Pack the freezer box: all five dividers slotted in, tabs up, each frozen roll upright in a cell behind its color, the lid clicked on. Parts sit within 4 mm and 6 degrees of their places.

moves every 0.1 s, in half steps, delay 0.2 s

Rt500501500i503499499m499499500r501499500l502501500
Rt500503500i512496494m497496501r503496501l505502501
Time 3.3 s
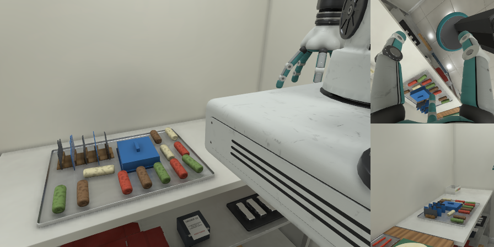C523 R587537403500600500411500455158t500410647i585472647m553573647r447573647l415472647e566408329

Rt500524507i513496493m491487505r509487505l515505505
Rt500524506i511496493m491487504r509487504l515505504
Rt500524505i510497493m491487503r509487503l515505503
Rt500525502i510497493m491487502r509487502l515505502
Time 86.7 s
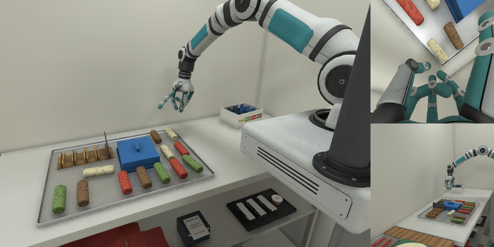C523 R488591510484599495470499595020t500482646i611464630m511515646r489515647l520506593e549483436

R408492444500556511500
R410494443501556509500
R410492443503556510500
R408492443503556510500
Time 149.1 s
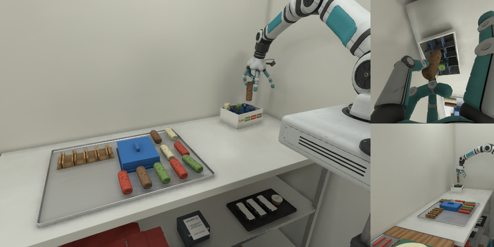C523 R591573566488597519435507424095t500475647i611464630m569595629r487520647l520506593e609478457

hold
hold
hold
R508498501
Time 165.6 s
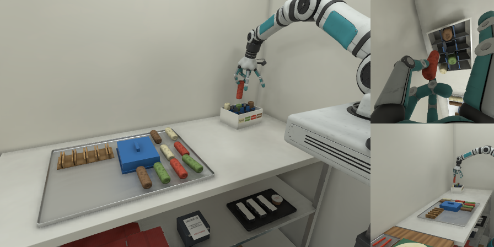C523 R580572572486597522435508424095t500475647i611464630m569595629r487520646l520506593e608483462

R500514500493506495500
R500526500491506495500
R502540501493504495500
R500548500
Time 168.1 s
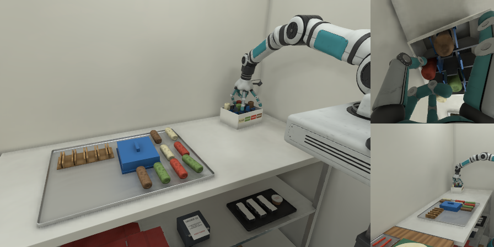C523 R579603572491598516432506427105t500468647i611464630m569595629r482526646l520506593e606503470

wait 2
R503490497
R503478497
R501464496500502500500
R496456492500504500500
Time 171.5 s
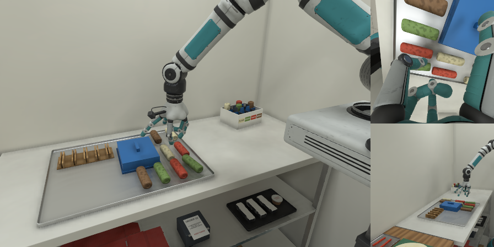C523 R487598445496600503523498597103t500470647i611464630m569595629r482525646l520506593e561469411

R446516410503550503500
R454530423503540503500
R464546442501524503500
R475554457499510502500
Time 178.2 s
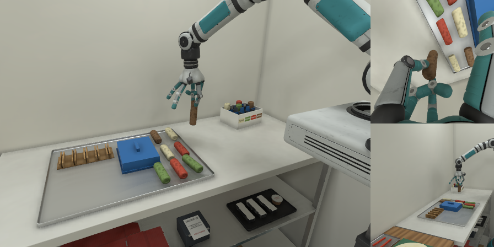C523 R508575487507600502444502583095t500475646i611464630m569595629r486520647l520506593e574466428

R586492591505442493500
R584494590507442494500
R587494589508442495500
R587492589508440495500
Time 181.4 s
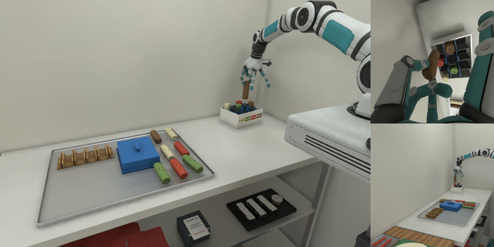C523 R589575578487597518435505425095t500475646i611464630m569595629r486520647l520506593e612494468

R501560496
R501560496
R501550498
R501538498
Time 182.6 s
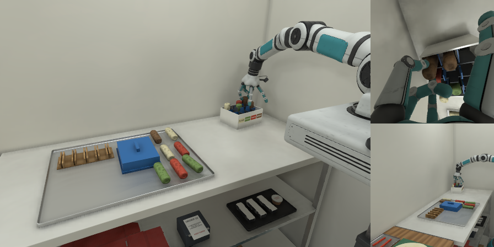C523 R589598578488598515435504424095t500475646i611464630m569595629r486520647l520506593e611508472

hold
hold
hold
Rt500489500r496505500
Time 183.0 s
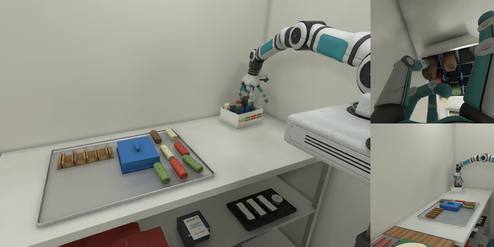C523 R590598578488598515435504424095t500475646i611464630m569595629r486520647l520506593e611507472

Rt500489499r496505499
Rt500490498
Rt500497500r497505500
Rt500502501r498503500
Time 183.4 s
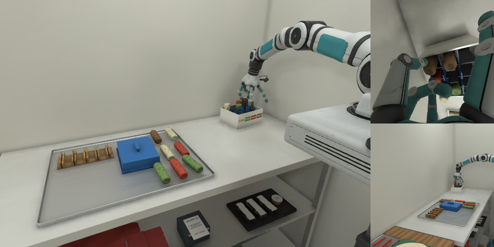C523 R590598578488598515435504424102t500468646i611464630m569595629r484523647l520506593e611507472

Rt500503502r499501500
hold
hold
hold
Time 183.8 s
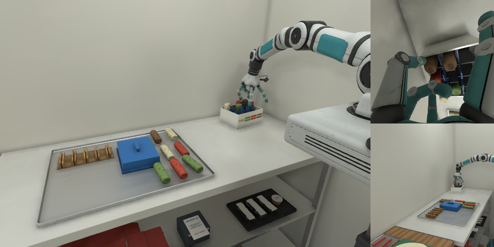C523 R590598578488598515435504424107t500466646i611464630m569595629r481527647l520506593e611507472

hold
hold
hold
hold
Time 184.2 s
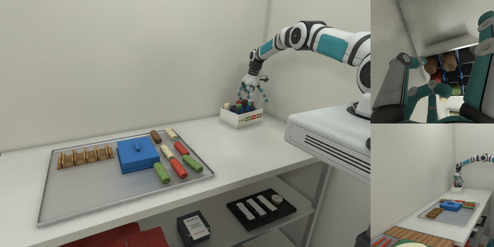C523 R590598578488598515435504424106t500467647i611464630m569595629r481526647l520506593e611507472

hold
hold
R501490498
R500482496
R491474484
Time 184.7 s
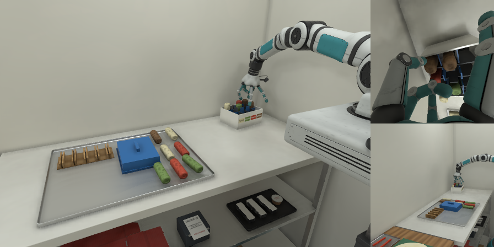C523 R590598578488598515435504424106t500467647i611464630m569595629r481526647l520506593e611507472

R478472468499502497500
R458476446497502497500
R440488425494502498500
R429496410493502495500
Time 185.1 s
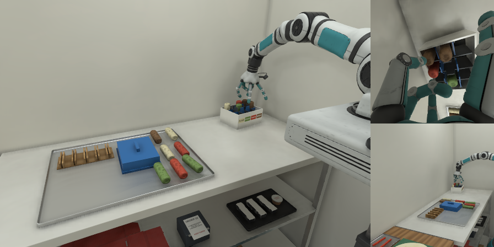C523 R586593574489598515434504425106t500467647i611464630m569595629r481526647l520506593e610500470

R423502401493502495500
R421504401493502495500
R421504401492502497500
R423504401492502497500
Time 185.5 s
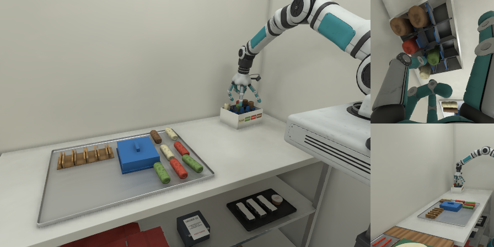C523 R572592557492599511433503426106t500467647i611464630m569595629r481526647l520506593e602485462

R423504402493502495500
R423504402493502495500
R423502402492502497500
R423502402492502497500
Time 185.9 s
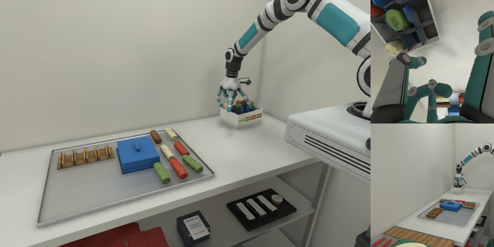C523 R552594532496600506432502427106t500467647i611464630m569595629r481526647l520506593e593476453

R423504403492502497500
R423504403492502497500
R425504402492502497500
R423504402492502497500
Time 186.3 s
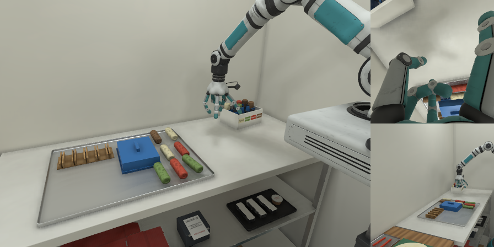C523 R536595513499600502430500428106t500467647i611464630m569595629r481526647l520506593e584472444

R423504402492502497500
R425504402492502497500
R425504402492502497500
R423504402492502497500
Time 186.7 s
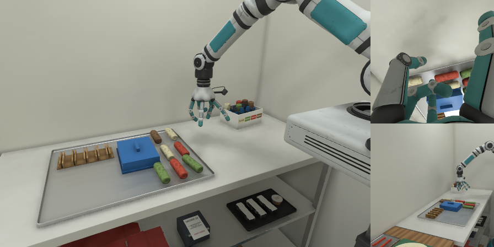C523 R516596489502600496429498430106t500467647i611464630m569595629r481526647l520506593e575472436

R423504403492502497500
R424502404492502497500
R425504402492502497500
R425504402492502497500
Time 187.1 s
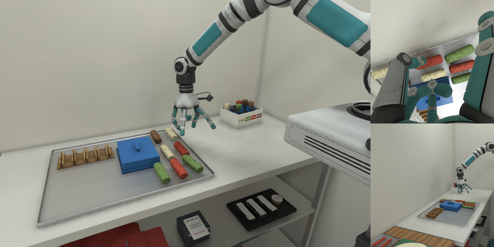C523 R498598467505599491428497431106t500467647i611464630m569595629r481526647l520506593e565474428

R428508405494502498500
R435518416494502500500
R445530431496502500500
R461546449
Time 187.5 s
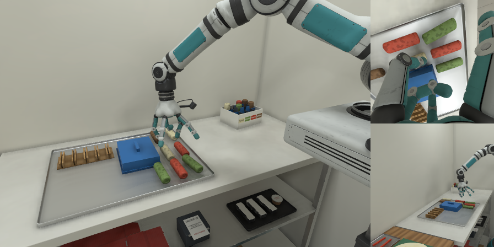C523 R481600446507599486426496432106t500467647i611464630m569595629r481526647l520506593e556480419

R475554463498500499500
R486544476
R490528486499500502500
R496512492
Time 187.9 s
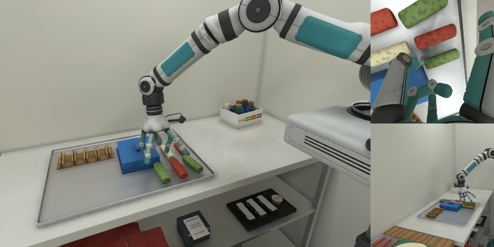C523 R473611435508598484426496433106t500467647i611464630m569595629r481526647l520506593e548491415

hold
hold
hold
hold
hold
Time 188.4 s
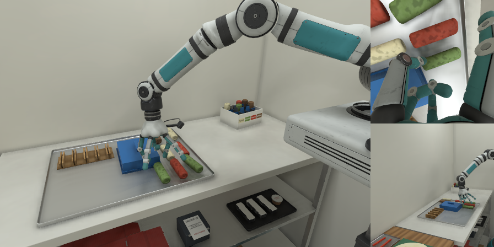C523 R472613434507598484426495433106t500467647i611464630m569595629r481526647l520506593e547494415

R504498501
hold
R504498501
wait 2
R503502499
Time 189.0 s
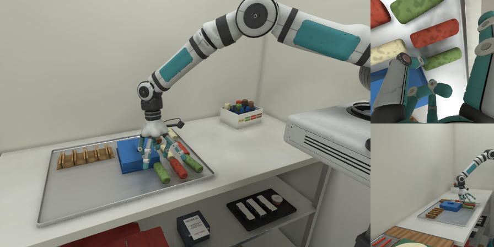C523 R472613435507598484426495433106t500467647i611464630m569595629r481526647l520506593e547494415

R503510499
R504520500
R504526500
R504530500
R503528499
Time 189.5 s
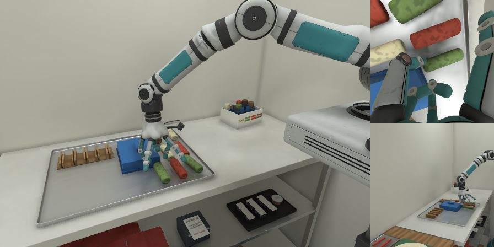C523 R472616435508598484426495433106t500467647i611464630m569595629r481526647l520506593e546496415

R503520499
R503512499
R503504499
hold
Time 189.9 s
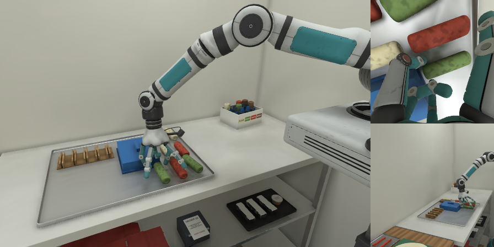C523 R472623435508598484426495433106t500467647i611464630m569595629r481526647l520506593e545500416

hold
Rt500509500r504494500
hold
Rr504494500
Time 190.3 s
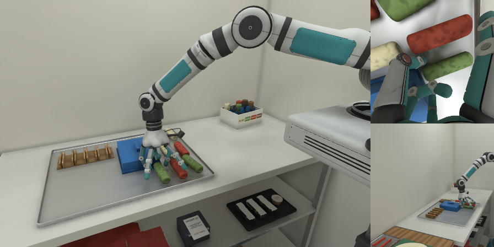C523 R472623435507598484426495433105t500467647i611464630m569595629r481526647l520506593e545501416

Rt500502500r502497500
Rr502497500
Rt500502499r503496499
Rt500503498r504495498
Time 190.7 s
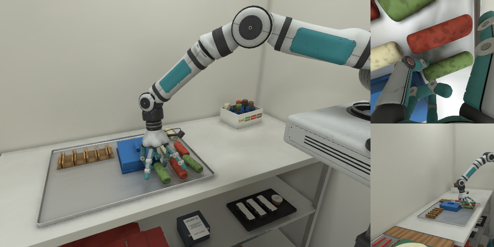C523 R472623435507598484426495433096t500475647i611464630m569595629r485521647l520506593e545500416

Rt500504498r504494497
Rt500504498
Rt500504498r502494496
hold
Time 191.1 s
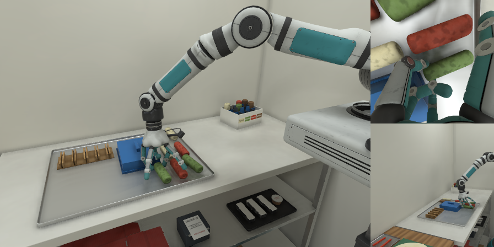C523 R472624435507598484426495433095t500475646i611464630m569595629r486520647l520506593e545501416

hold
R503486497
R507474494
R509456488
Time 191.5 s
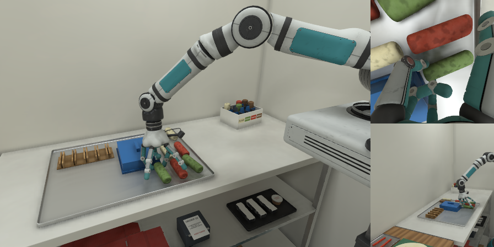C523 R472624435507598484426495433095t500475646i611464630m569595629r486520646l520506593e545501416

R511442483
R512434473
R517434466
R521440459
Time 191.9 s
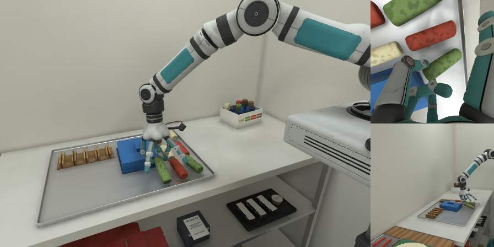C523 R474613432507599484426495433095t500475646i611464630m569595629r486520646l520506593e547493414

R525442456
R526436465
R527426480500500500500
R528414504502500501500
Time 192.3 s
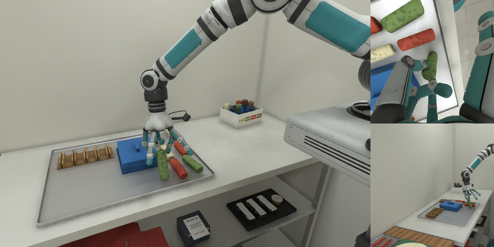C523 R477602424507599485426495433095t500475646i611464630m569595629r486520646l520506593e552480409

R532408529504498501500
R541422556506498502500
R551444576506498502500
R559468594506498502500
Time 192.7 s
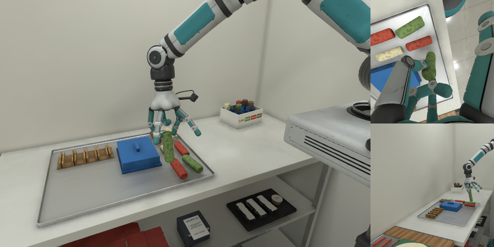C523 R484582426506599487427495432095t500475646i611464630m569595629r486520646l520506593e561467406

R566484603508496503500
R568492606508496503500
R568492606508498503500
R568492606508498503500
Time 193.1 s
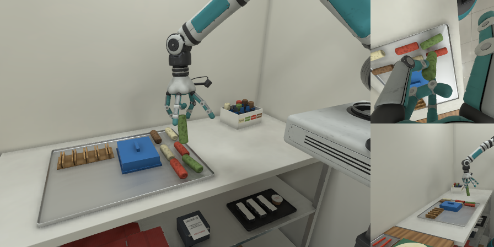C523 R497576447504600492428497430095t500475646i611464630m569595629r486520646l520506593e571460412

R570492607508496503500
R570494607508496503500
R568494606508498503500
R568492606509498503500
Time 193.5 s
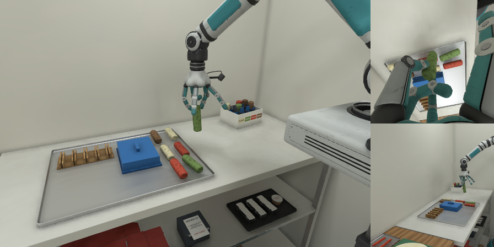C523 R512575471501600496430498429095t500475646i611464630m569595629r486520646l520506593e579458420

R568492606509496503500
R568492606508498503500
R570492607508498503500
R570492607508498503500
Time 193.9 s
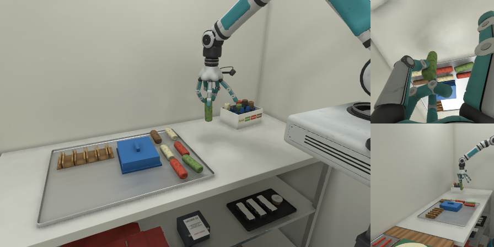C523 R525574493499600501431500427095t500475646i611464630m569595629r486520646l520506593e585458428

R568492606508498503500
R568492606509496503500
R568494606509496505500
R568492606507498505500
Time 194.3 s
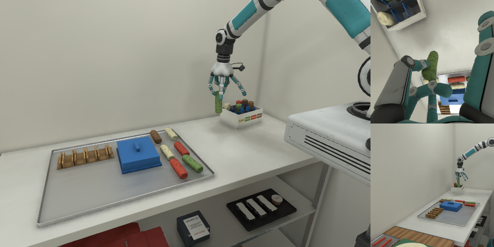C523 R540573517497600506433502426095t500475646i611464630m569595629r486520646l520506593e591462438

R570492607508498503500
R568494606509498503500
R567494601509498505500
R561496590
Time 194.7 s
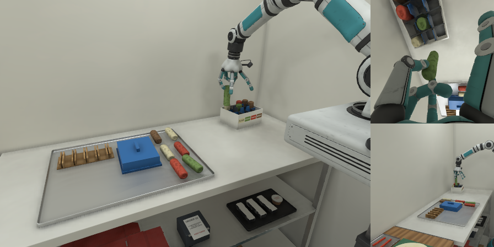C523 R556572544493599512435504424095t500475646i611464630m569595629r486520646l520506593e597469448

R551498576506498502500
R534500553
R519500528
R509500510
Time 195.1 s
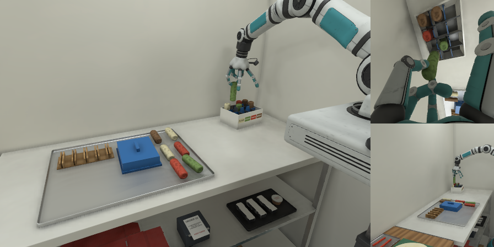C523 R567572562490598515436505424095t500475646i611464630m569595629r486520646l520506593e602480459

R504498501
hold
hold
hold
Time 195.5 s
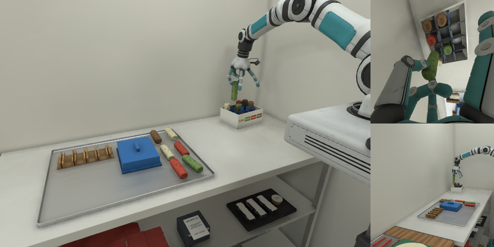C523 R570572566490598516436506424095t500475646i611464630m569595629r486520646l520506593e603484461

hold
R501496496
R500496496
hold
hold
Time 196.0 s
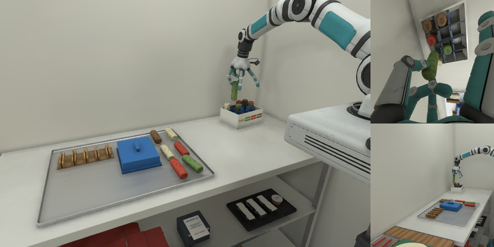C523 R570572566490598516436506424095t500475646i611464630m569595629r486520646l520506593e603483461

hold
R503506499500502500500
R502514501
R500528500498502499500
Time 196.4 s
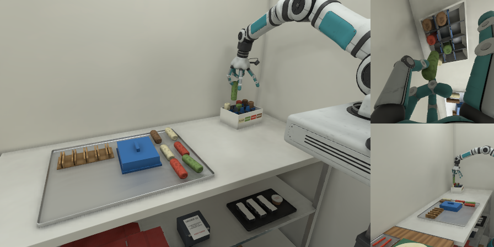C523 R570572566490598516436506424095t500475646i611464630m569595629r486520646l520506593e603483461

R500538500
R500550500500502500500
R503554499
R503558497
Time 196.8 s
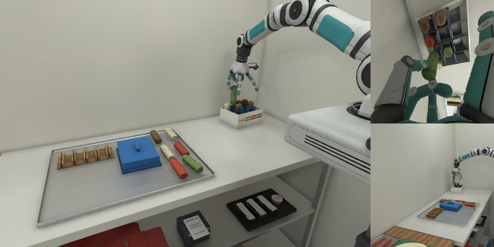C523 R569580566491599515434505425095t500475646i611464630m569595629r486520646l520506593e602487463

R503556499
R503548499
R501534498
R501522496
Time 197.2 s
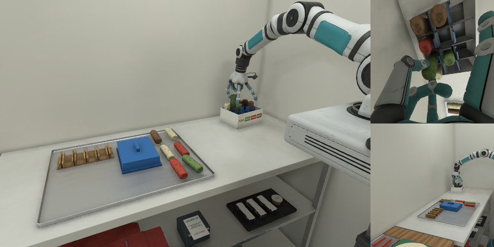C523 R569592566491599515434505425095t500475646i611464630m569595629r486520646l520506593e601493465

R501510496
R503502497
R503498499
hold
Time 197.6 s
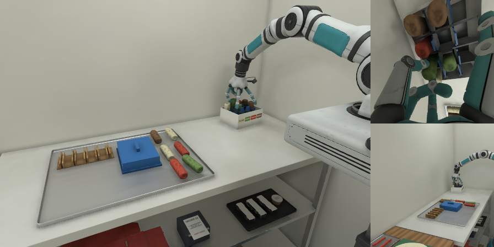C523 R569598566491598515434505425095t500475646i611464630m569595629r486520646l520506593e601496466

hold
Rt500492500r496505499
Rt500488499
hold
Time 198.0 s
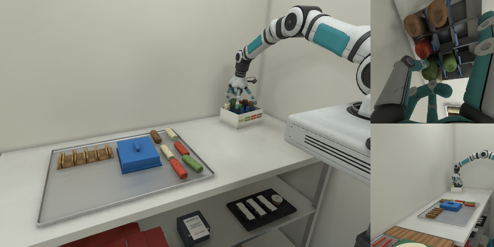C523 R569598566491598515434505425095t500475646i611464630m569595629r486520646l520506593e601496466

Rt500495500r496506501
Rt500501501r498503501
Rt500503501r499501501
Rt500503501r500500501
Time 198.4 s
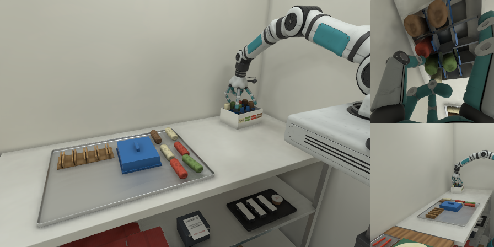C523 R569598566491598515434506425108t500464646i611464630m569595629r481526645l520506593e601496466

hold
hold
hold
R501490498
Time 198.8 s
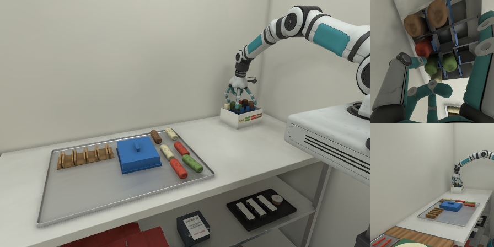C523 R569598566491598515434506425106t500467647i611464630m569595629r481527646l520506593e601496466

R500482496
R491474484498500499500
R477470470497502497500
R454480447495502496500
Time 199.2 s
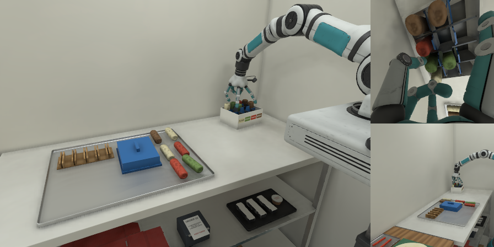C523 R569596565491599515434505425106t500467647i611464630m569595629r481527646l520506593e601495466

R433494426493502495500
R422502412491504495500
R417504406489504494500
R416506403489504496500
